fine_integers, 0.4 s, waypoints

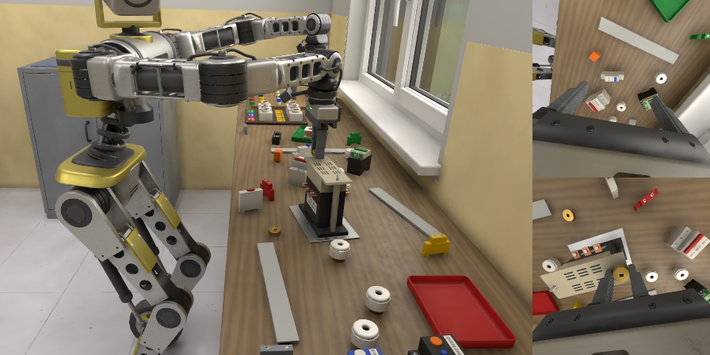R 521 -92 160, 0 0 -100, -25 97 0, 27. L 505 249 225, 0 0 -100, 95 31 0, 110. Base. Camera 480 -1080 502, -8 92 -39, 99 10 3
52117,-9179,16004,-4029,31123,11,2680,50548,24911,22516,-18403,-25434,-10,11000,0,0,0

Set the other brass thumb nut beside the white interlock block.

52119,-9181,16007,-16563,26665,25,28,50547,24914,22488,-18400,-25431,-8,11000,0,-6,-3
